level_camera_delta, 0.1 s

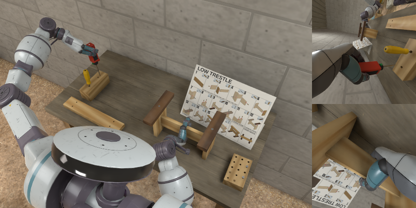R 112 1123 807, 44 -17 88, 7 99 15, 24, tips 21 29 150, 29 81 151, 7 66 151. L -405 954 1197, 55 71 43, -69 11 71, 35, tips 21 -28 153, 28 -84 154, 5 -84 153. Base. Camera 1222, -3 77 64, 100 4 0

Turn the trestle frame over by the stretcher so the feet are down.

R500500500499500499485t503543486i500484497m500490496 L500500497505500503485t506447477i501533487m500514495
